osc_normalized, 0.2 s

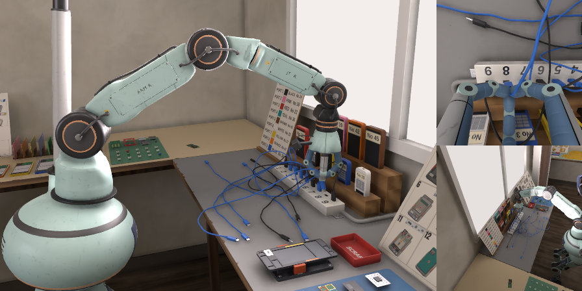R 594 -160 82, -2 5 -100, 57 82 3, 0, tips 0 -7 132, 6 6 133, -8 4 130. Base. Camera -63 -1049 515, 34 89 -29, 93 -37 -4

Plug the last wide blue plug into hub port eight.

[0.048, -0.004, 0.001, 0.031, 0.035, -0.005, 1.00, 0.000, 0.008, -0.007, 0.000, 0.000, 0.000, 0.000, 0.000, 0.000, 0.000, 0.000, 0.000]
